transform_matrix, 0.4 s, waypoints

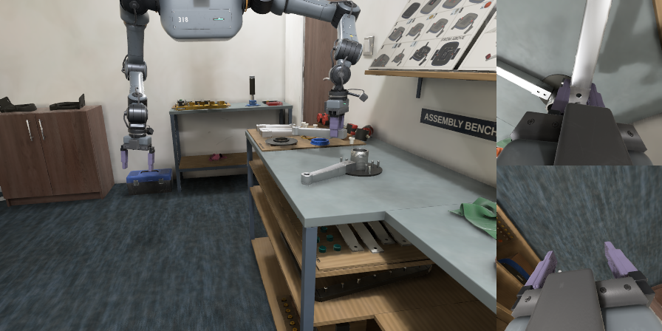R 171 -295 -10, 4 -11 -99, -21 -97 10, 94. L 322 461 112, 1 0 -100, -70 72 0, 34. Base. Camera 1425 -28 363, -94 13 -30, 15 99 -3
right matrix: 0.978 -0.206 0.037 0.171 -0.201 -0.973 -0.114 -0.295 0.060 0.104 -0.993 -0.010; gripper: 0.094
left matrix: -0.718 -0.696 0.006 0.322 -0.696 0.718 0.000 0.461 -0.004 -0.004 -1.000 0.112; gripper: 0.034
base: 0.000 0.000 0.000

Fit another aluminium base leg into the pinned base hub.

right matrix: 0.978 -0.206 0.036 0.171 -0.201 -0.973 -0.113 -0.295 0.059 0.104 -0.993 -0.010
left matrix: -0.771 -0.637 0.007 0.380 -0.637 0.771 0.001 0.460 -0.006 -0.004 -1.000 0.108; gripper: 0.000
